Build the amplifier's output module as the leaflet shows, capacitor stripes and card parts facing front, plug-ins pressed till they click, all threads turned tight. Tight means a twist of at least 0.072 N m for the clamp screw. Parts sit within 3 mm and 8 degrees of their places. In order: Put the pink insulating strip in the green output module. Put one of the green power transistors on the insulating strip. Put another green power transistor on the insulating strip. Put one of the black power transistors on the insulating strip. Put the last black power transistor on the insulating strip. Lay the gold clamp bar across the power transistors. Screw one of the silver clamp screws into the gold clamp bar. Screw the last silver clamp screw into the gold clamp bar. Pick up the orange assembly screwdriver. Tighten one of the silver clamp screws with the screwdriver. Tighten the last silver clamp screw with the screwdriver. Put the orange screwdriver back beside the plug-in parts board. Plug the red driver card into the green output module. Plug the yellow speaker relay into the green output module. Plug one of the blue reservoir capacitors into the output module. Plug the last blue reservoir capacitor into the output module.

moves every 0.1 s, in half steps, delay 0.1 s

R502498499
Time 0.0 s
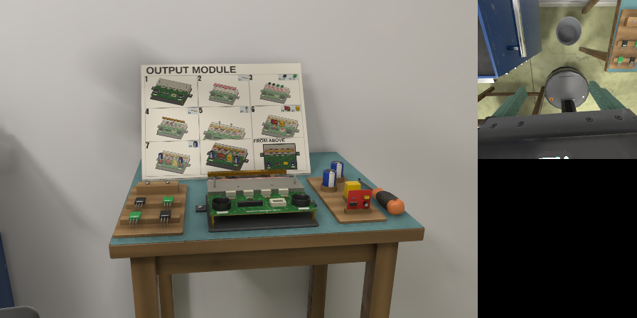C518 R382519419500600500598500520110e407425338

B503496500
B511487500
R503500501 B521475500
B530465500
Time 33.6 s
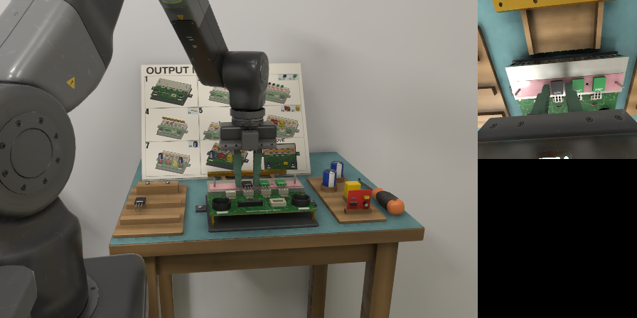C518 R505582452500600500599500512026e470450409

R496492497
R495478498
R478462495
R447452492
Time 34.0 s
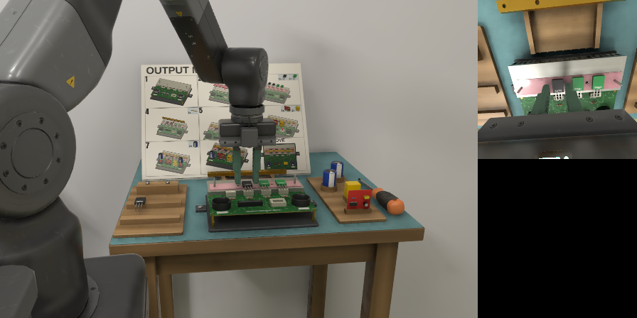C518 R504579451500600500599500512026e468447406

R418458486
R401476482500502500500
R394492481
R391498480
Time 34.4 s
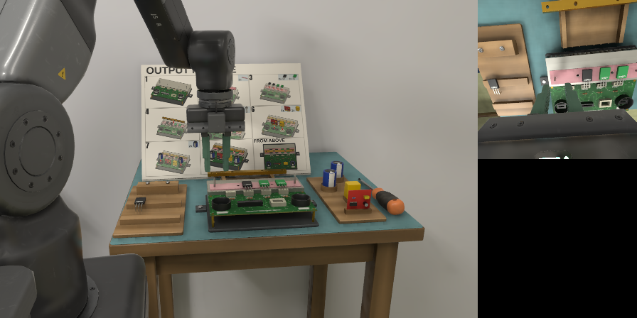C518 R484573448500600500599500511026e456440401

R389500481501502502500
R391506480
R398518482
R408536484
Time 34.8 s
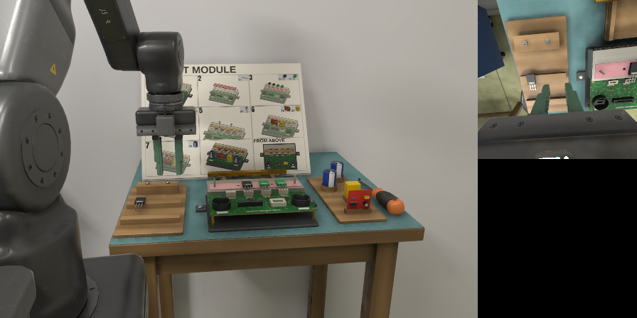C518 R461575444500600500599500510026e444438399

R430544489500502500500
R462542494
R485530496
R496514497
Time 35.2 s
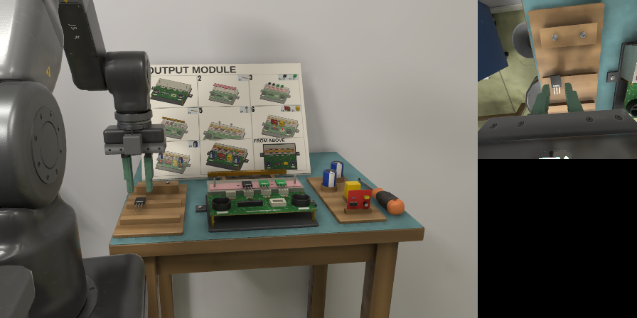C518 R451583443501600500600499509026e437442404

R499502498
hold
hold
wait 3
R502498499
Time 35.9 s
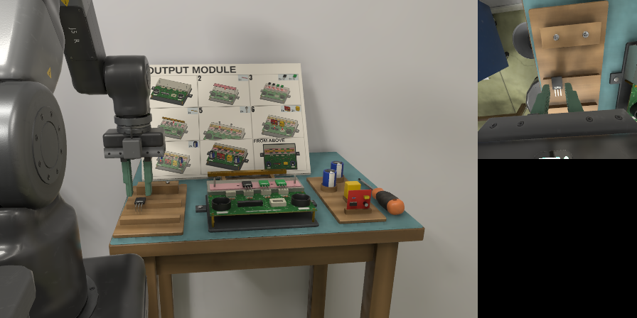C518 R451584443500600500600500509026e437442405

hold
hold
hold
R499508498
R499518498
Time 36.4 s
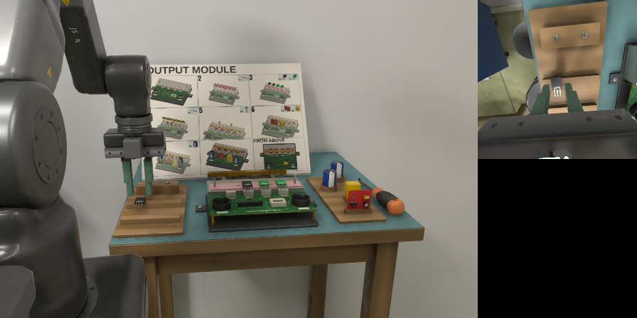C518 R451584443500600500600500509026e438442405

R499520498
R500516500
R499510498
hold
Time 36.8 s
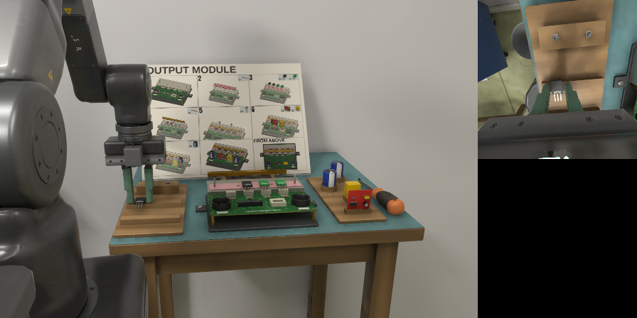C518 R451588443500600500600500509026e437445409

hold
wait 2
R502498499500500500474
hold
R499498498
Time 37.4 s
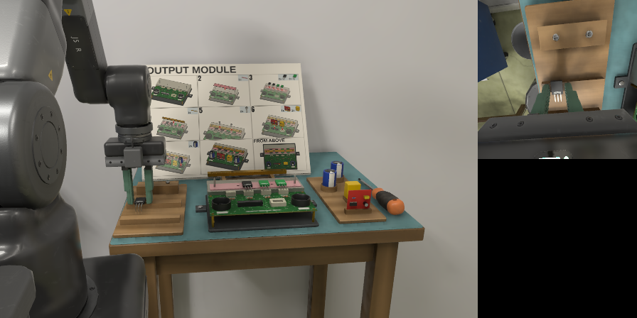C518 R451588443500600500600500509026e437445409

hold
hold
hold
R501492497
R502478499
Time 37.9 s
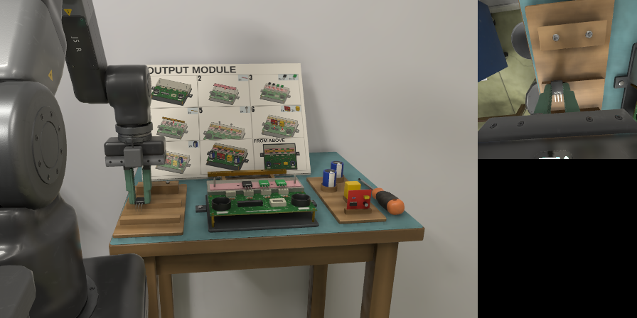C518 R451588443500600500600500509019e437444408

R513460500
R532442503
R556438507500498500500
R578446510
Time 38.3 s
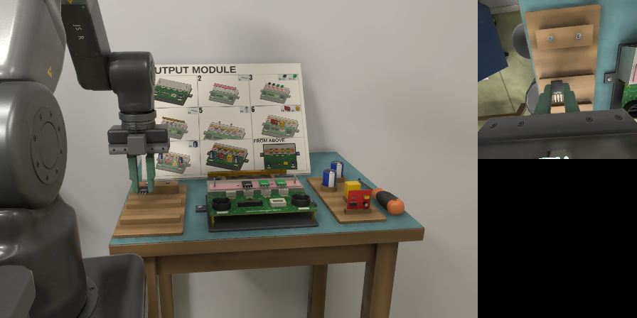C518 R458577444500600500600500510019e442439400

R593462514
R600476515500498500500
R602488514
R602496514
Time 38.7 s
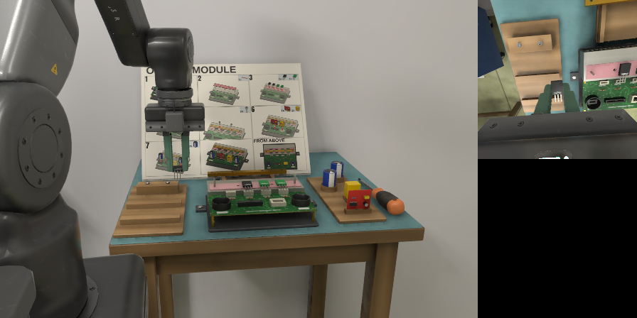C518 R476571447499600500599501511019e453438399

R595508513
R580524511499498498500
R554534508
R524536504
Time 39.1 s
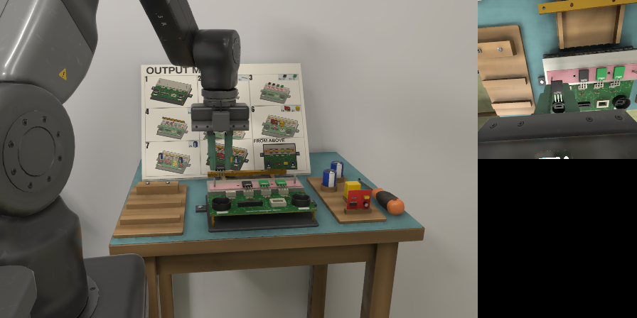C518 R495575450499600499599501512019e463444404

R504526500502500499500
hold
R496500497
R496498497
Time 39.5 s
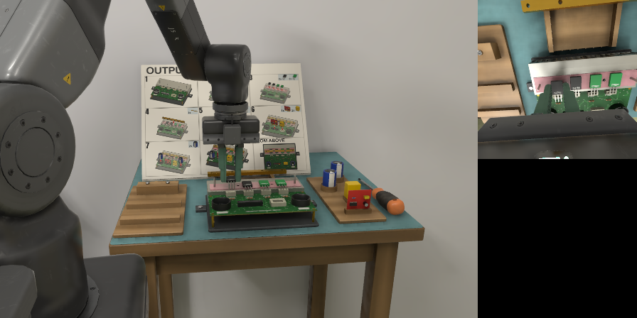C518 R497579451500600500599500512019e464446406

hold
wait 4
R497500499
R497504499
R497508499
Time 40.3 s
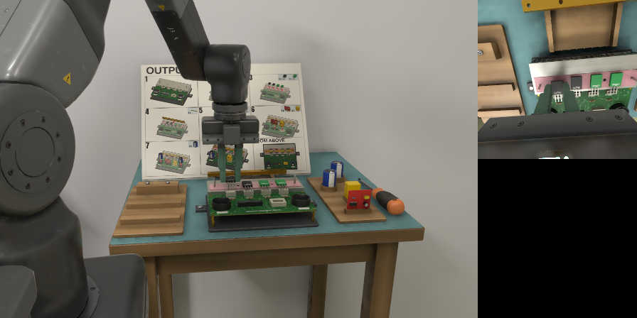C518 R496580451500600500599500512019e464446407

R497508499
R497510499
R499512498
R499508498
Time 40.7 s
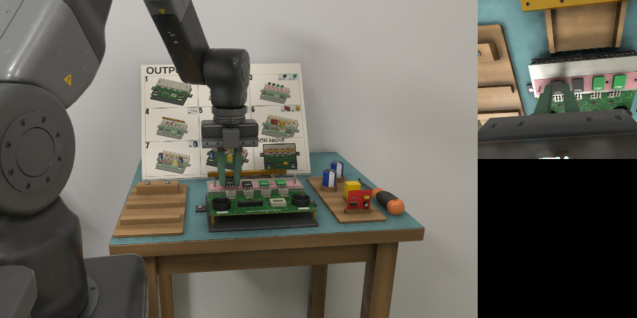C518 R496582451500600500599500512019e465448409

hold
hold
R499498498
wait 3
R499498498500500500510
R499498498500500500507
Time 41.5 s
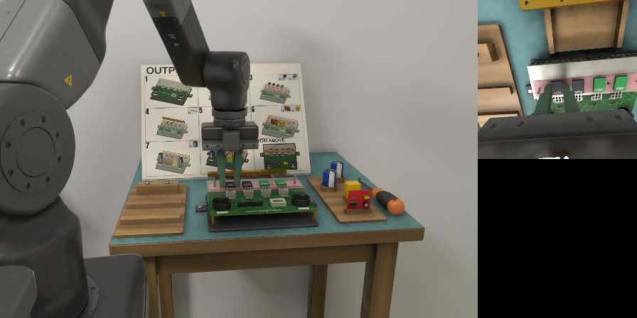C518 R496582451500600500599500512019e465448409

hold
hold
R499494498
R499480498
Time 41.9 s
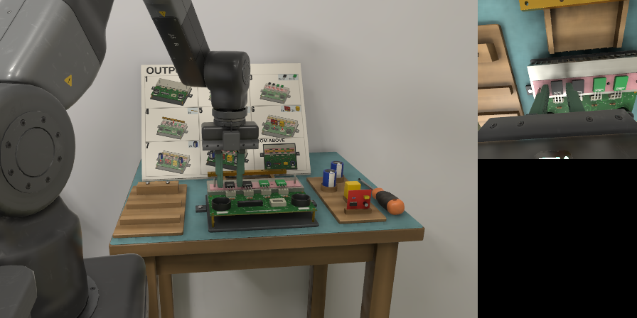C518 R496582451500600500599500512029e465448408

R501470506502488499500
R507470528500460500500
R511478548500434500500
R517490560500420500500
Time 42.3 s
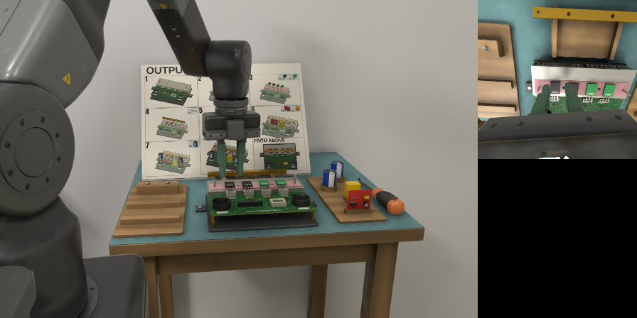C518 R498577457500600500593500538026e464447408

R518496562500414500500
R518500562500412500500
R516498563502412499500
R517498565502412499500
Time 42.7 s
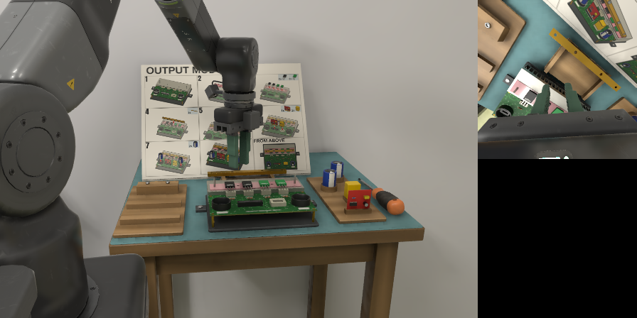C518 R502577471500600500551500586026e466454415

R518502562500414500500
R516512557500418500500
R512520545502434499500
R506526526502462499500
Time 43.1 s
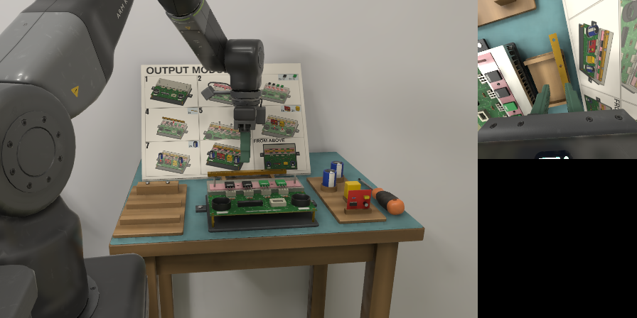C518 R506580484500600500491500600026e468462422

R502524510502486499500
R500514500
hold
hold
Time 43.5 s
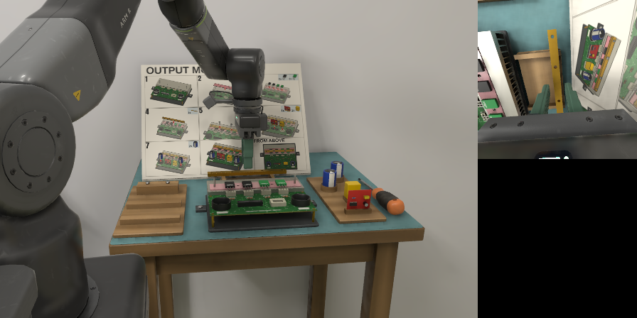C518 R506583485500600500488500599026e469465424

R499498498500500500500
R499502498
R499510498
R499518498
R499522498
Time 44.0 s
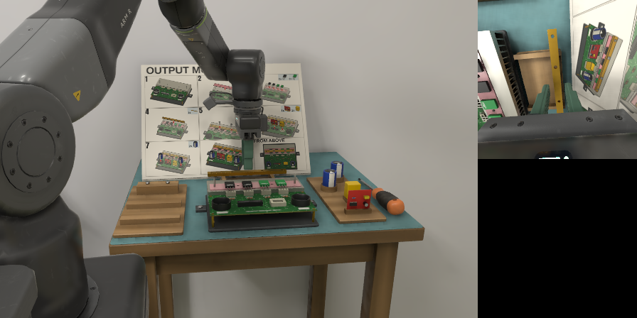C518 R506584485500600500488500599026e469466425

R499518498
hold
hold
hold
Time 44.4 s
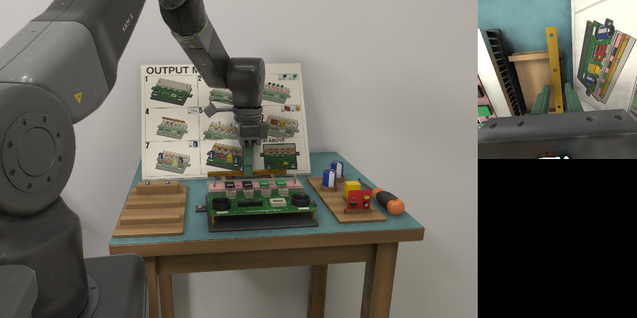C518 R506588485500600500488500599026e470467426

R497498499500500500474
hold
hold
hold
hold
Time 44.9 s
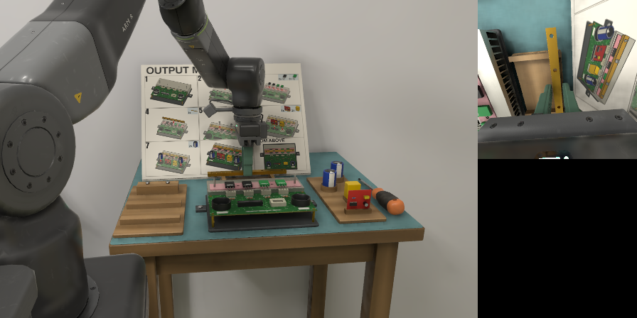C518 R506588485500600500488500599013e469468426

hold
R498492496
R500478496
R500462487
R503444463
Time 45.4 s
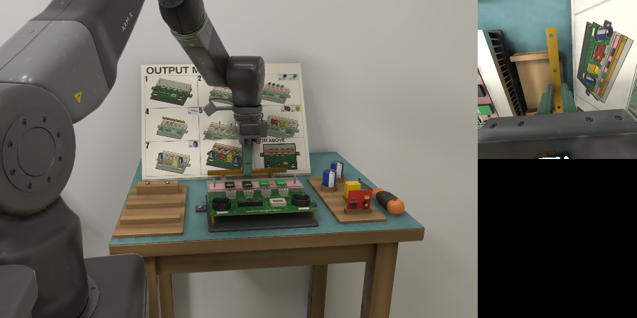C518 R506584484500600500488500599013e469465424

R505440436
R509450412
R510468398
R510484398
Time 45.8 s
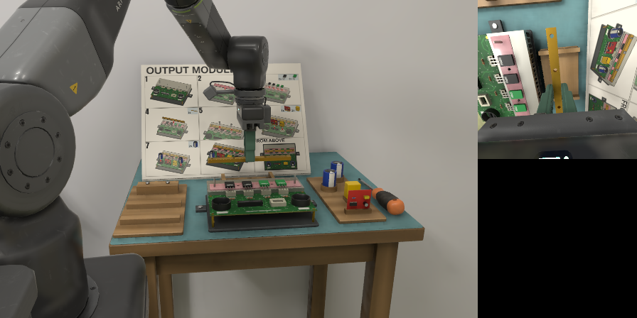C518 R508574470500600500489500599013e469452411

R507498412
R505510440
R502514466
R499510485
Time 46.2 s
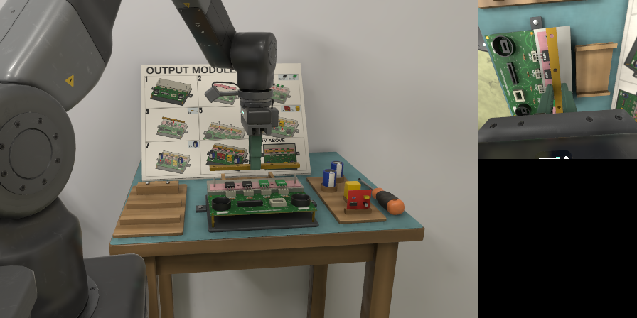C518 R510575453500600500489500599013e471447406

hold
hold
R497500499
R497502499
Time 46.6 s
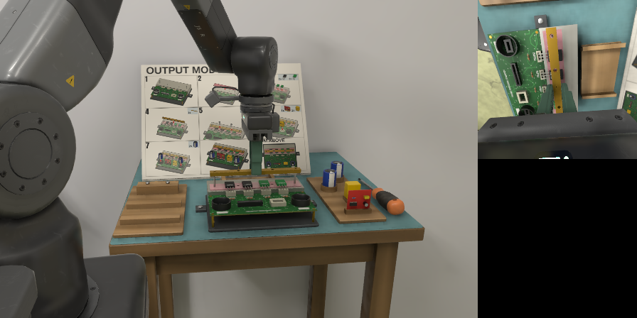C518 R510576453500600500488500599013e471448406

R497506499
R499508498
R499512498
R499516498
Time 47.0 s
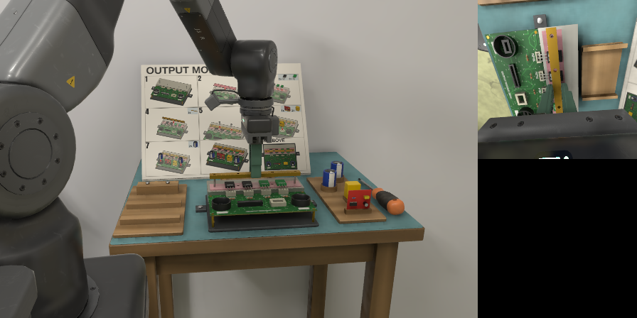C518 R510579453500600500488500599013e471449407

R499516498
R499512498
hold
hold
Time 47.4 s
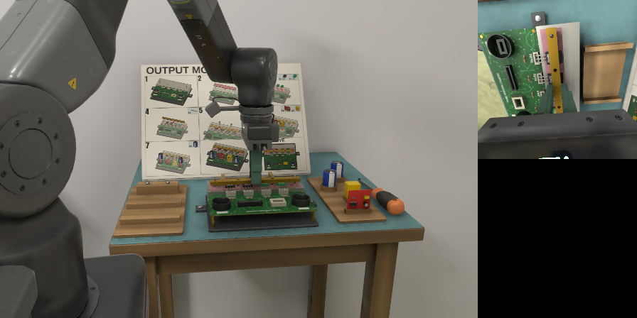C518 R510581453500600500488500599013e472450409

hold
hold
R496500497501500502513
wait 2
R499500498500500500500
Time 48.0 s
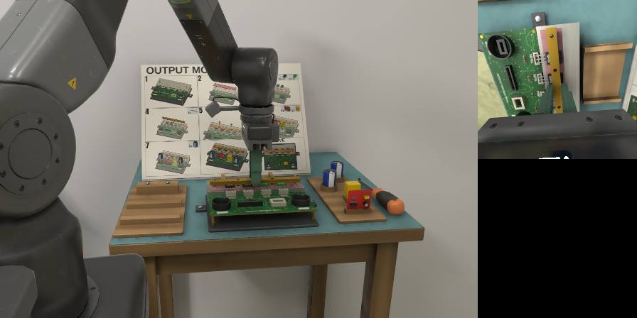C518 R510581453500600500488500599013e472450409

hold
hold
R496490497
R496476497
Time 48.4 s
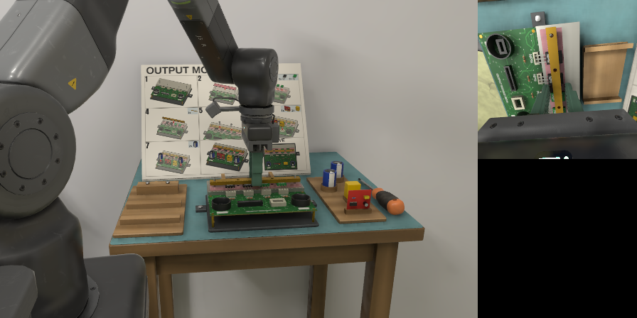C518 R509580453500600500489500599026e472450408

R487462500500498500500
R464454504500494500500
R436460510500490500500
R414478514500484500500
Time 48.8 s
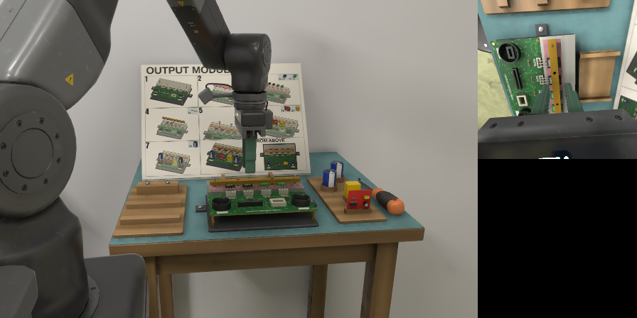C518 R502572454500600500484500599026e466445404

R402494517500482500500
R398498517500482500500
R397498515500482500500
R397498515500480500500
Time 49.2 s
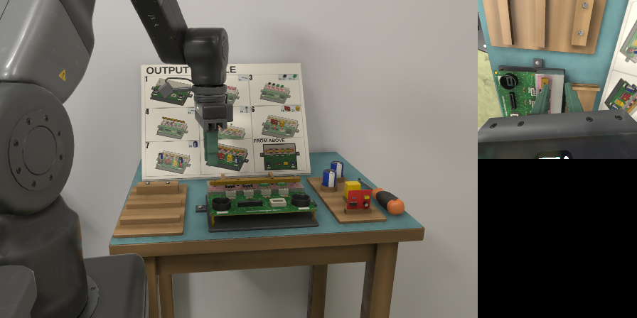C518 R481572458500600500471500596026e454443405

R399500516501480502500
R399506516501482502500
R405518514501482502500
R416532513500484500500
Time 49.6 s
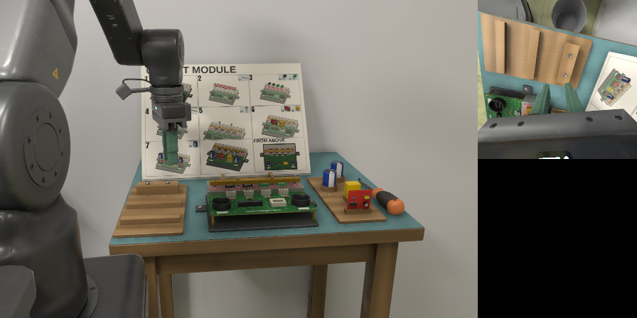C518 R459574462500600500458500591026e443443406

R440538508500488500500
R467536505501492502500
R487526500
hold
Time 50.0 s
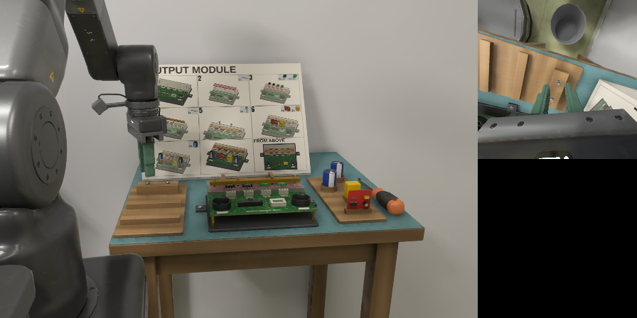C518 R451581463500600500452500588026e438447411

hold
hold
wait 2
R502500499
hold
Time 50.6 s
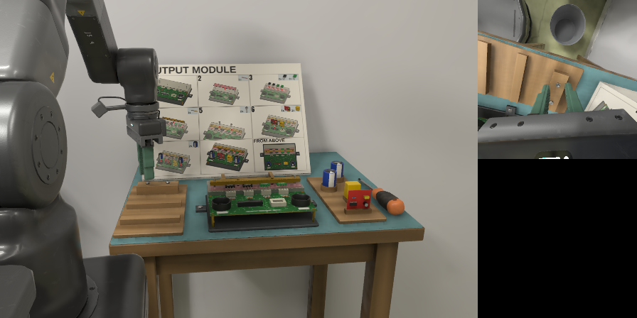C518 R451582463499600500452500588026e438447412

hold
hold
R500508500500500500496
R498516501
R498518501
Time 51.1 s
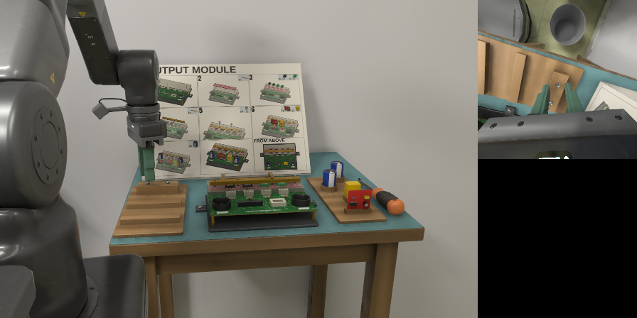C518 R451584464499600500452500588026e438449413

R499514498
R501508497
hold
hold
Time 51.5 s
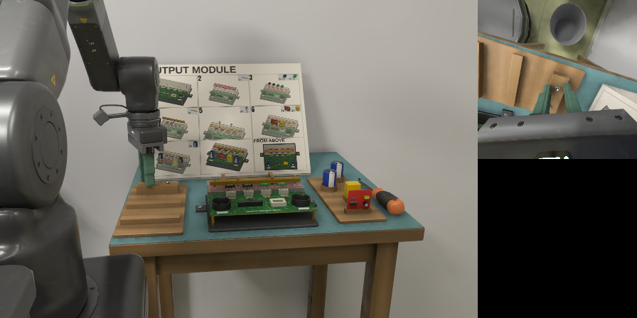C518 R451586464499600500452500588022e438450414

hold
hold
hold
R499498498502500499478
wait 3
